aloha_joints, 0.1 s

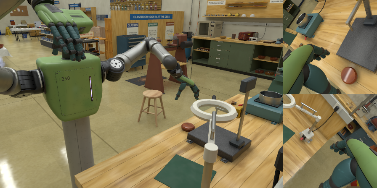R joints 124 36 -66 96 98 -102 46, 438 -107 541, 0 0 -100, 93 37 0, 96, tips 15 -12 123, 21 106 124, 4 106 125, -13 107 122, -28 104 102. L joints 50 117 -52 133 67 -78 91, 316 536 213, 0 -1 -100, -44 -90 1, 96, tips 15 12 123, 21 -106 124, 4 -106 125, -13 -107 122, -28 -104 102. Camera 1044 -257 647, -77 52 -37, 56 83 0
[0.881, 2.049, -0.910, 2.314, 1.165, -1.356, 1.588, 1.00, 0.015, 0.012, 0.123, 0.021, -0.106, 0.124, 0.004, -0.106, 0.125, -0.013, -0.107, 0.122, -0.028, -0.104, 0.102, 2.168, 0.622, -1.149, 1.682, 1.719, -1.785, 0.795, 1.00, 0.015, -0.012, 0.123, 0.021, 0.106, 0.124, 0.004, 0.106, 0.125, -0.013, 0.107, 0.122, -0.028, 0.104, 0.102]

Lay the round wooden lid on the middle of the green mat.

[0.823, 2.002, -1.029, 2.300, 1.030, -1.321, 1.758, 1.00, 0.015, 0.012, 0.123, 0.021, -0.106, 0.124, 0.004, -0.106, 0.125, -0.013, -0.107, 0.122, -0.028, -0.104, 0.102, 2.169, 0.622, -1.149, 1.682, 1.719, -1.786, 0.795, 1.00, 0.015, -0.012, 0.123, 0.021, 0.106, 0.124, 0.004, 0.106, 0.125, -0.013, 0.107, 0.122, -0.028, 0.104, 0.102]
